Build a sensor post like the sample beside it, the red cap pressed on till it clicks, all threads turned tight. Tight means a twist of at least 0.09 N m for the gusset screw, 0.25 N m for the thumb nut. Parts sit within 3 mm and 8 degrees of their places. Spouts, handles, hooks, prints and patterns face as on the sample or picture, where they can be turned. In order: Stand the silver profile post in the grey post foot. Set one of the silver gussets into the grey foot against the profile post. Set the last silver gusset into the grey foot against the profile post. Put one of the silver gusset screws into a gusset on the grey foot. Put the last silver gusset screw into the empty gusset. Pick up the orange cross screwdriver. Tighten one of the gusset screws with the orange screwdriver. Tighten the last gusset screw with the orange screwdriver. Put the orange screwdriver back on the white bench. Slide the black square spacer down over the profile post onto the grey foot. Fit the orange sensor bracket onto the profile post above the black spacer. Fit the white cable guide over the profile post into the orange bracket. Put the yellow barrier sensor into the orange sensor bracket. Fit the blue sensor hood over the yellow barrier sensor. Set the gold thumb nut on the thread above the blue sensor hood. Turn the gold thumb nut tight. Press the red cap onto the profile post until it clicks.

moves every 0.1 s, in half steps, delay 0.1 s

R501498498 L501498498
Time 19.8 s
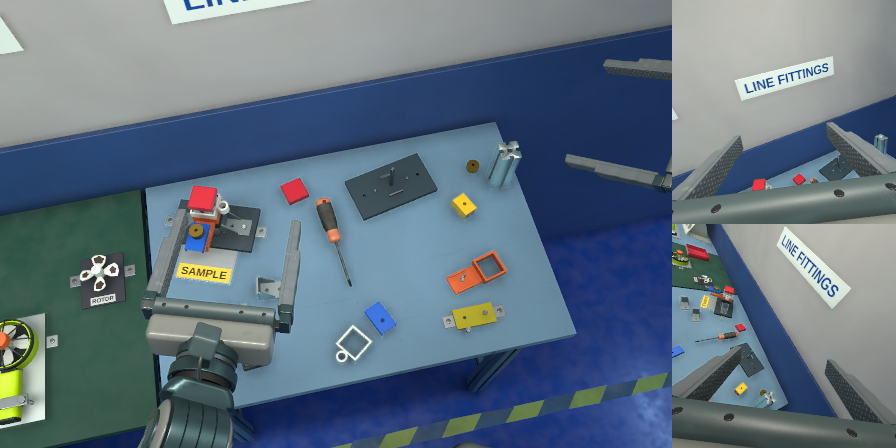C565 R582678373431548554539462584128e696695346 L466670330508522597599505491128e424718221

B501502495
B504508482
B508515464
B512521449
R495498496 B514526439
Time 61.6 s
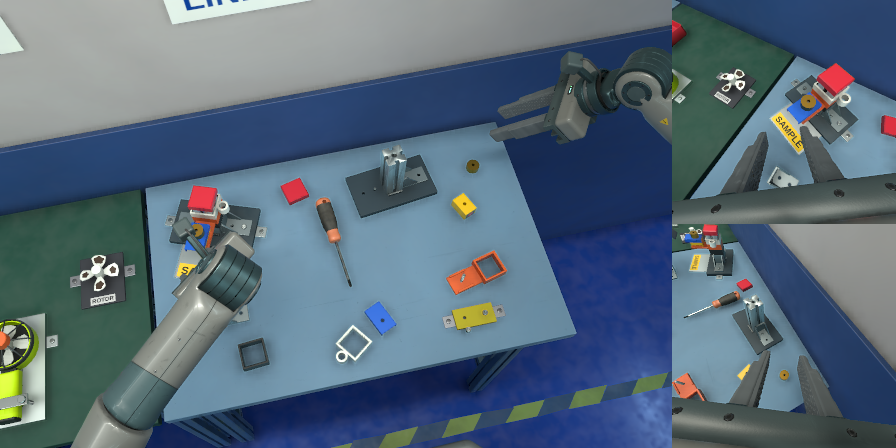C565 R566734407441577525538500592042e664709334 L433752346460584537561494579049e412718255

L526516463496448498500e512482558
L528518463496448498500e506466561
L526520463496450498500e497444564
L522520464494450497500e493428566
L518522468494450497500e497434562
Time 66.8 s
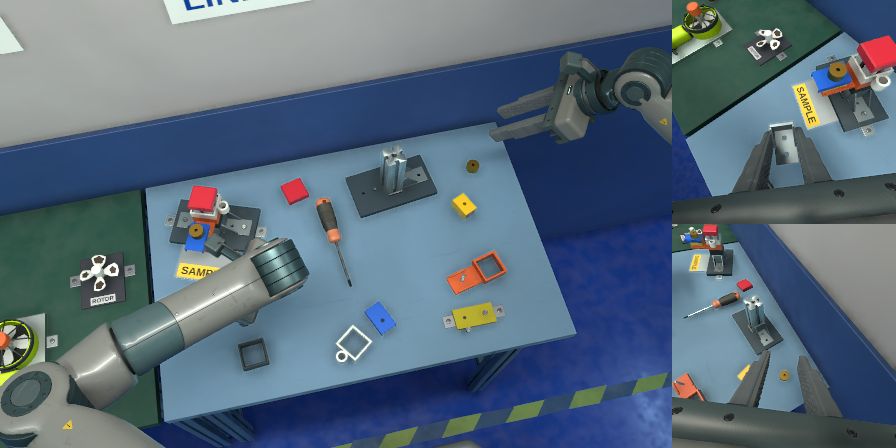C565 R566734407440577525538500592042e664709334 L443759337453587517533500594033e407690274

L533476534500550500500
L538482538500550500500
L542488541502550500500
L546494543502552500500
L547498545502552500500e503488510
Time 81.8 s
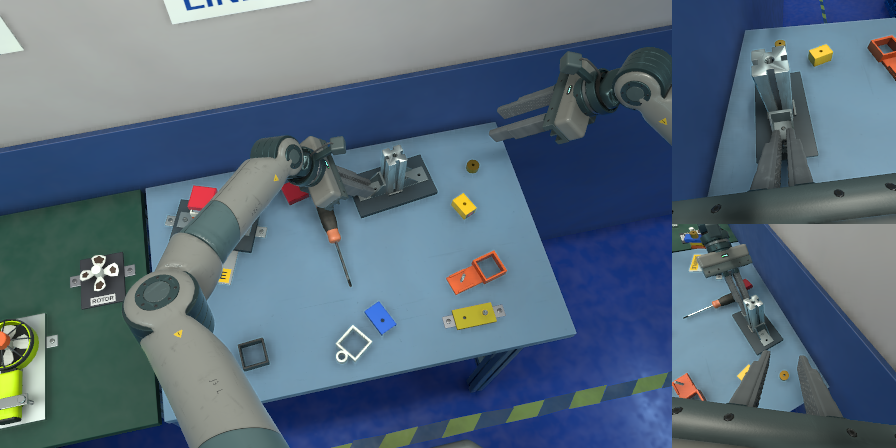C565 R566734407440577525538500592042e664709334 L508775398558579521533500406009e439697307

L500494498500500498509
hold
L498500498500500500500
hold
hold
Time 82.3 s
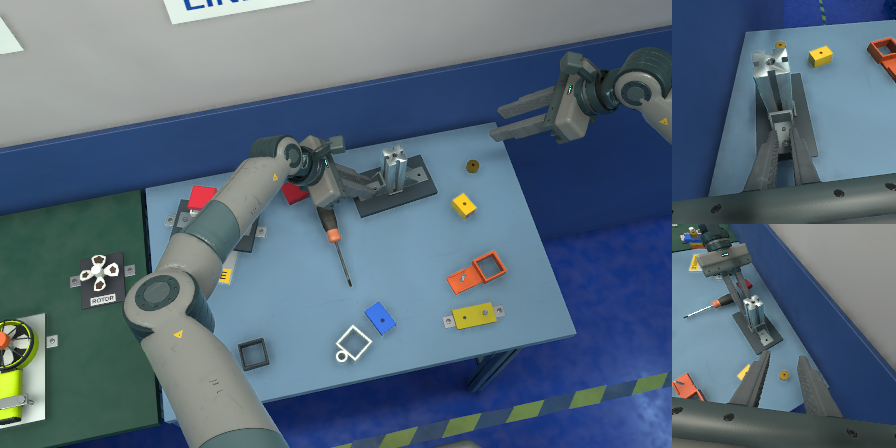C565 R566734407440577525538500592042e664709334 L508774398559578521533500406018e439698307

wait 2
R497508475500494500475 L498480496
R495520451500488500500 L494460495500498500500
R491536415500478498500 L473434489500488500500
R488548386500470498500 L450414481502478498500
R486558368500466498500 L428400474502468498500
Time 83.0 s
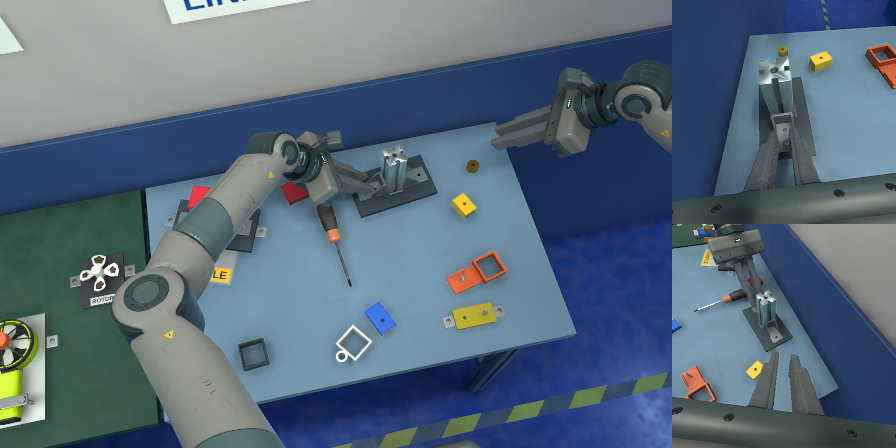C565 R565738399439577520531500595017e666711332 L507768397558578522536500407018e437695306

R485562360500464498500 L417398471502464498500
R485562358498462498500 L415396471500462496500
R487562358498462498500 L415398471500462496500
R489564358498462498500 L413398470500460496500
R489564356498462498500 L415400469500462498500
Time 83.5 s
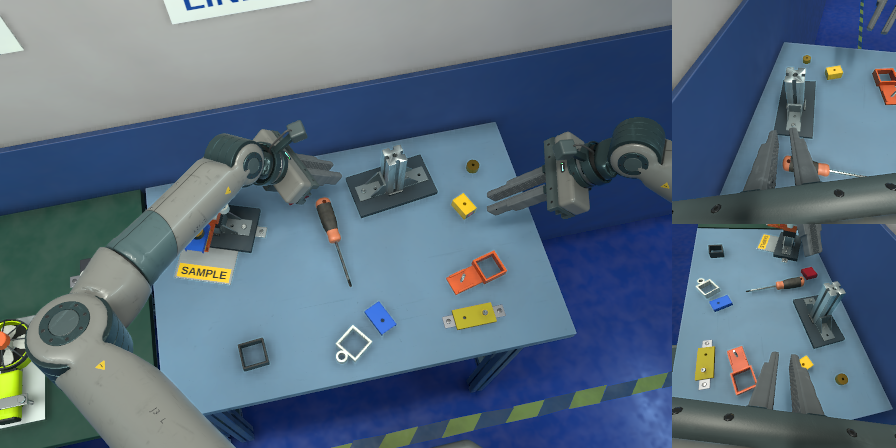C565 R563750372437578505507499600017e673717323 L490748392551577537558501419018e419682293

R489564356500460498500 L427412472500466498500e448442440
R489564356500460498500 L442430478500474498500e463454454
R489564358498462498500 L463456486500484498500
R490562366498464498500
R493556397498472498500
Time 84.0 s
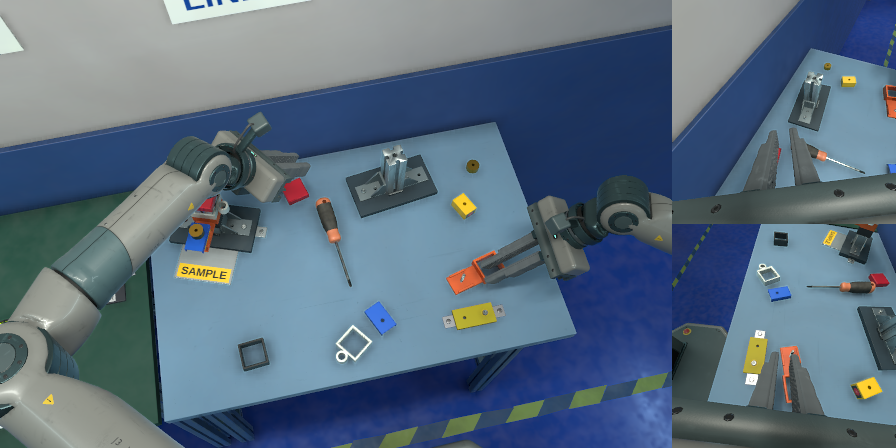C565 R560763344439579489481499598017e676722315 L477734388544576547573500432018e408671282

R495548433500482498500
R498532466
R500518484500496500500
hold
hold
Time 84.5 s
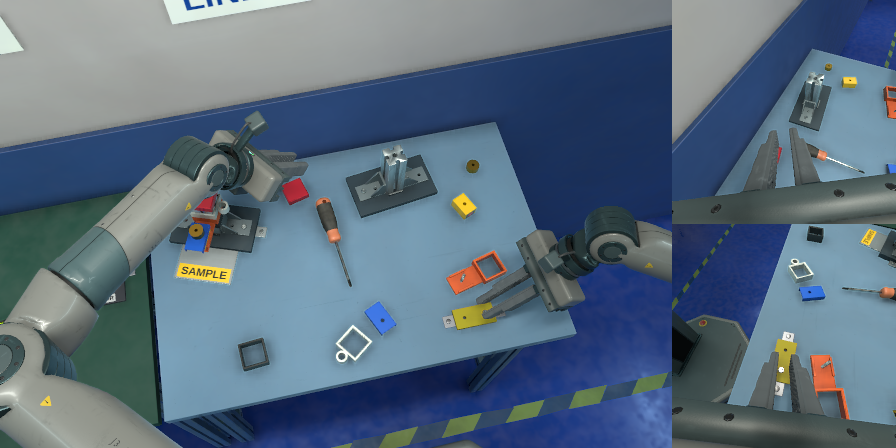C565 R559771333442579482471499596017e676726311 L477733388544576547573500432018e408670281

hold
hold
R502510498
R502522498
R502530496
R500530498
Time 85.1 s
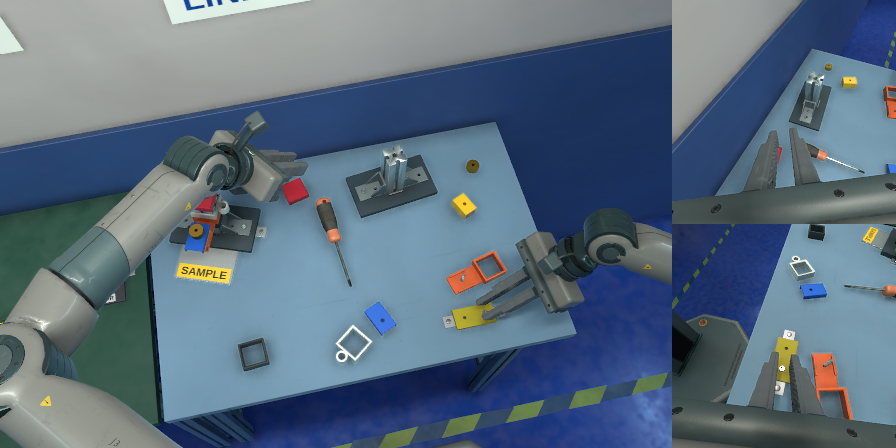C565 R560773333442579482471500596017e676727310 L477733388544576547573500432018e408670281

R500520498
hold
hold
hold
hold
R500498498500500500483
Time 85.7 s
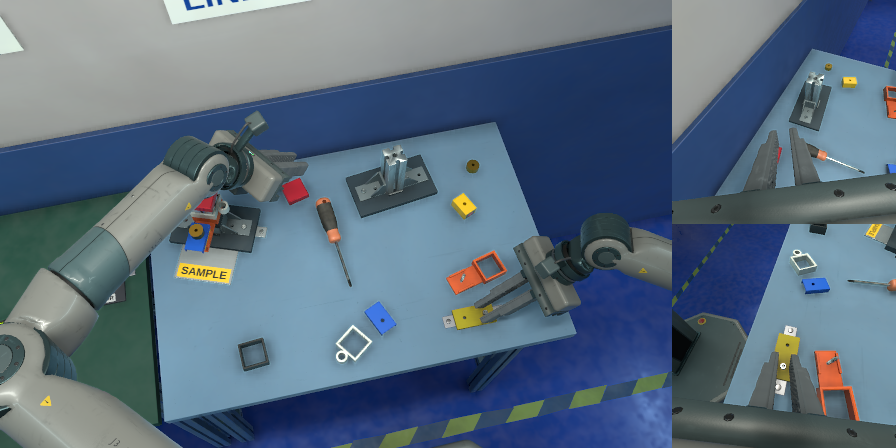C565 R559777333442579482471500596017e676728309 L477733388544576547573500432018e408670281

hold
hold
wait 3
R502486498
R502470498
R502446498
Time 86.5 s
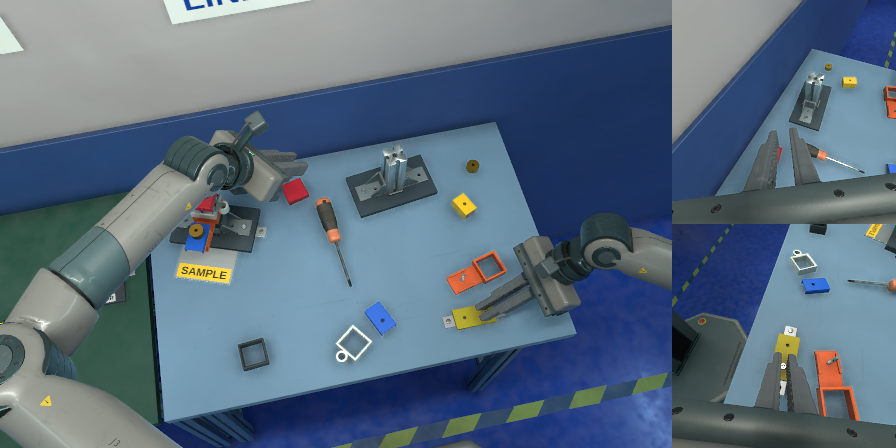C565 R559776333442579482471500596009e676728309 L477733388544576547573500432018e408670281

R500428502
R494418515
R486418535
R475438566498498500500
R466462593
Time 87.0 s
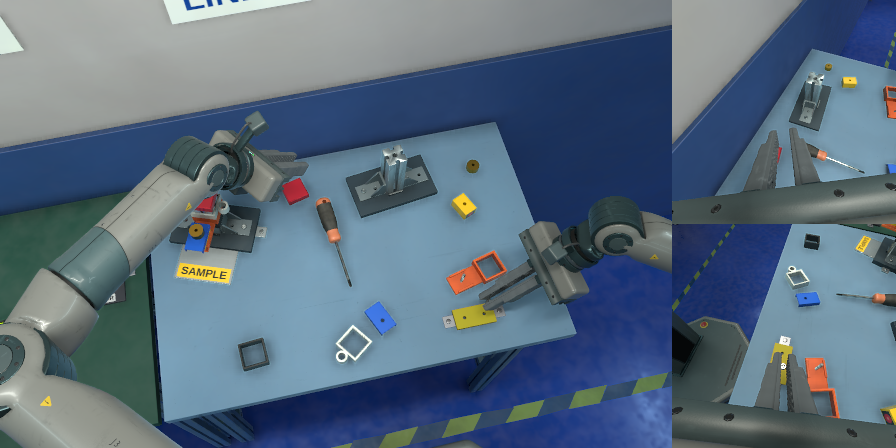C565 R559764335442579482471500596009e675724314 L477733388544576547573500432018e408670281

R458488614500498500500
R454504626
R454514630502498500500
R454516632
R454518632
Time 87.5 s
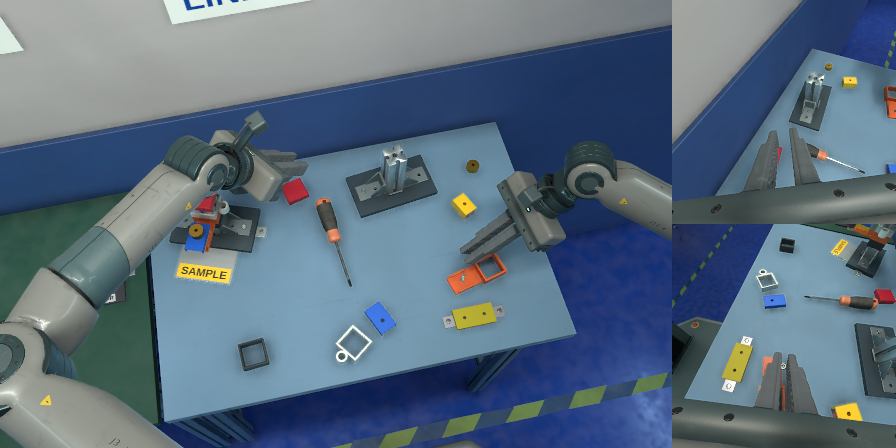C565 R551760357442579480469501595009e662722326 L477734388544576547573500432018e408670281

R452518632
R452520632502500498500
R451520634
R453520634502498498500
R454520630
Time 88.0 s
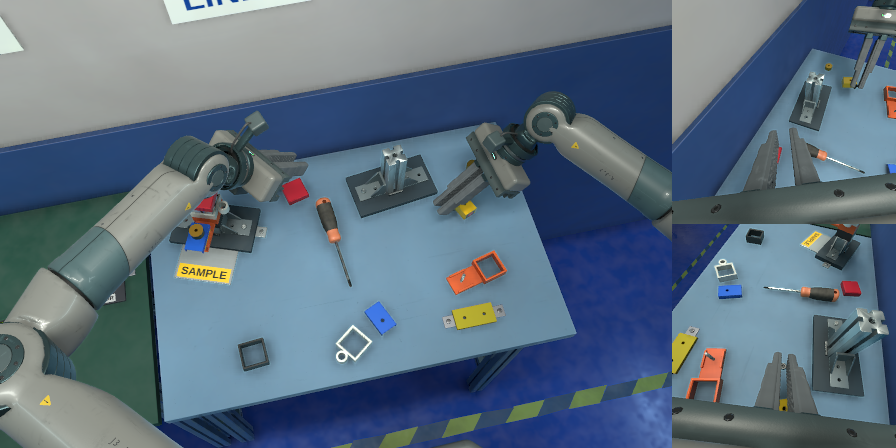C565 R541764383442579479468501595009e641718338 L477733388544576547573500432018e408670281

R462526611
R471532585
R484528553
R493518527
hold
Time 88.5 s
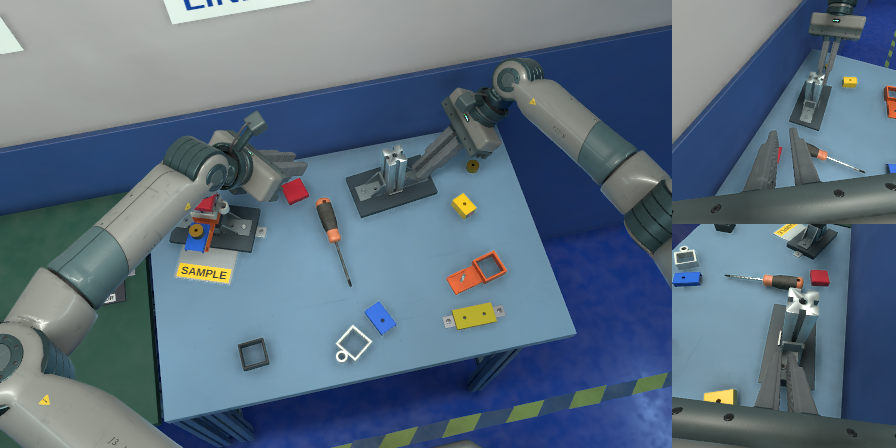C565 R533770404443579478467501594009e618710347 L477734388544576547573500432018e407670281

R502502502502500500500
hold
hold
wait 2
R502502498
R502506498
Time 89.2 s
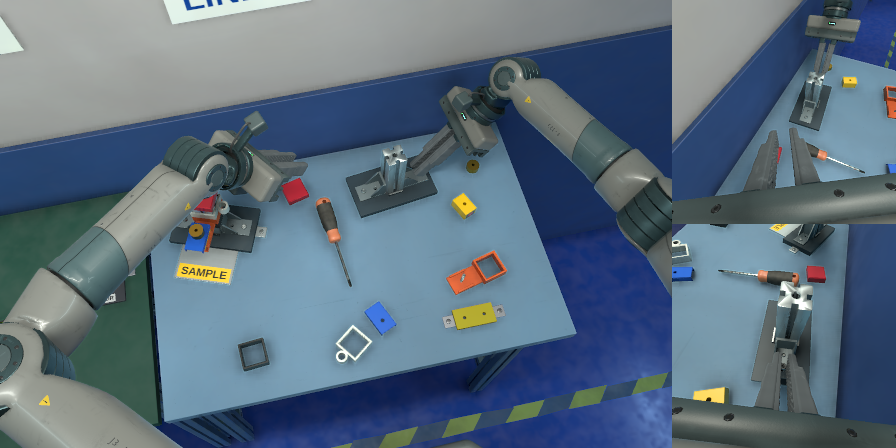C565 R533771406443579480467500594009e616709347 L477733388544576547573500432018e407670281

R502510498
R502510496
R502510496
R502512496
R500512498
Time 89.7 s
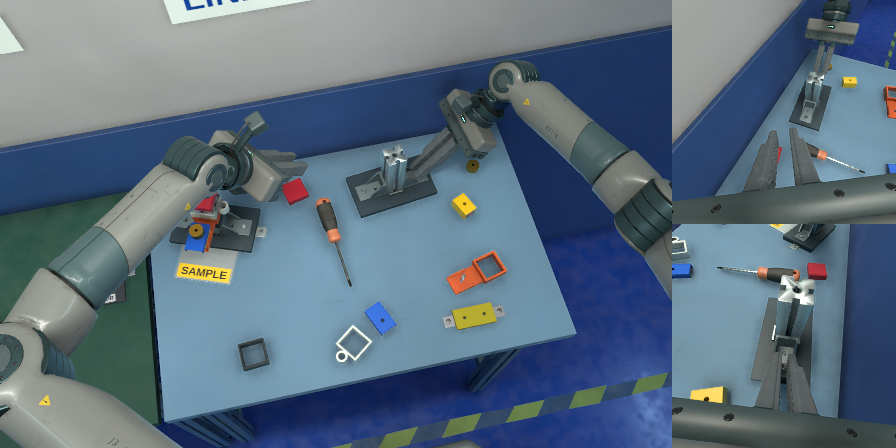C565 R533773406443579480467500594009e615710347 L477733388544576547573500432018e407670281

R500512498
hold
R502498496
hold
hold
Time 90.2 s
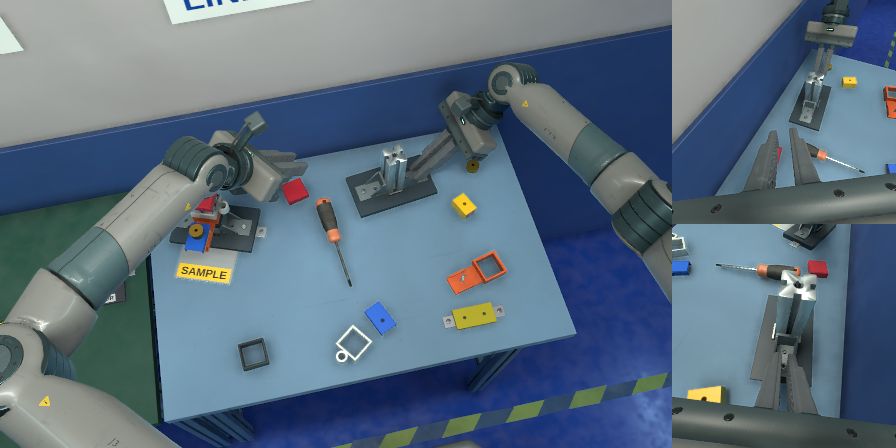C565 R533775406443579480467500594009e614710347 L477733388544576547573500432018e407670281

hold
hold
hold
R502498496500500500510
R500498496500500502509
hold
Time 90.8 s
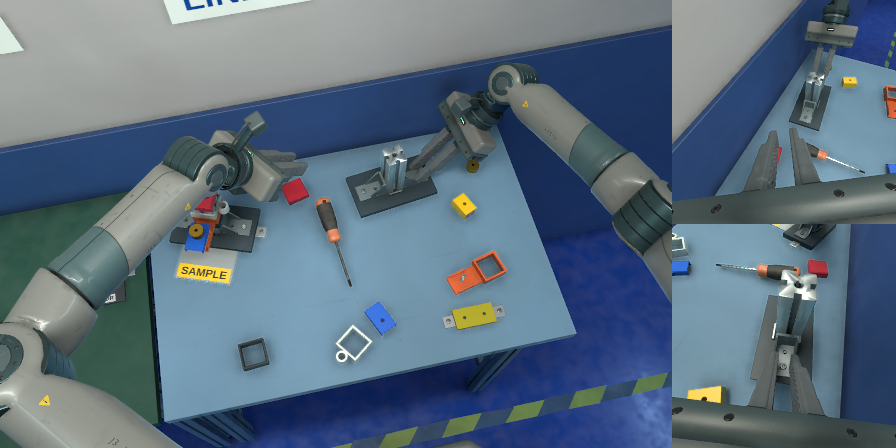C565 R533775406443579480467500594019e615710346 L477733388544576547573500432018e407670281

hold
R502496498
R502496498
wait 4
R502496496
hold
hold
hold
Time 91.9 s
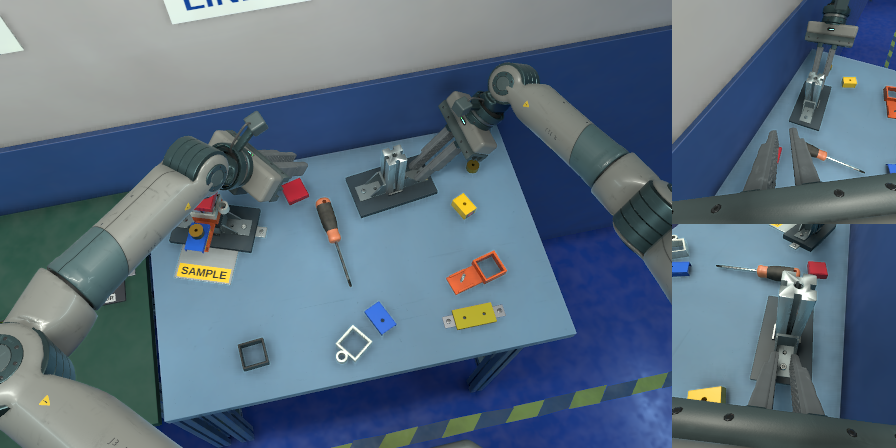C565 R533775406442579480467500594018e615711346 L477733388544576547573500432018e407670281

R504482498500508500500 L507506495498492502524
R508464499500514500500 L511516491494484501500
R524440501502526500500 L518528486488472503500
R544424501502534502500 L522538482483464504500
R563416499500540504500 L524546478481458504500
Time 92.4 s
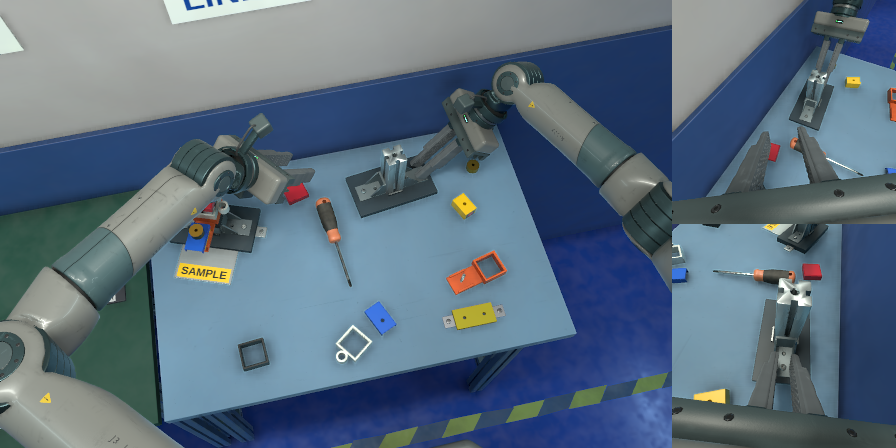C565 R534771406441579484473500596018e621711346 L478736387540578548578498437042e408670282

R573414498500542504500 L526550479481454504500
R577414498500544504500 L524552478481454504500
R577414498500544504500 L524552478479452504500
R577416498500544504500 L525550477479452506500
R579416498500544504500 L525552475479452506500
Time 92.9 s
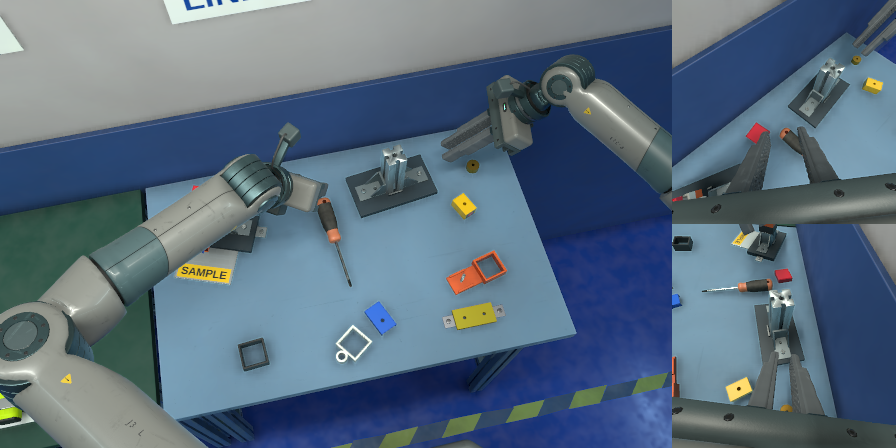C565 R547754407438578502502499600018e645711341 L482746383524585547593494464042e412672288

R579414498500544504500 L525552475479454506500e545518551
R579416498500542504500 L525552473481454504500
R567428497500536504500 L525550473481454506500
R553442498500528504500 L523550472479452506500
R532464497500518502500 L523550472479452506500
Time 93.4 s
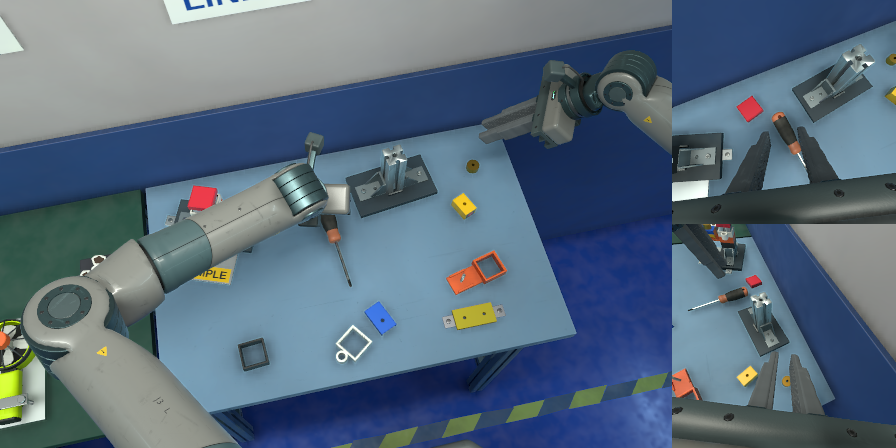C565 R563738407439577521531499595018e663707336 L487757378507592539600494496042e420676297

L521550476479454504500
R506492499 L514544481483460504500
L507536487488468503500
L503522490
L501512494496490502500
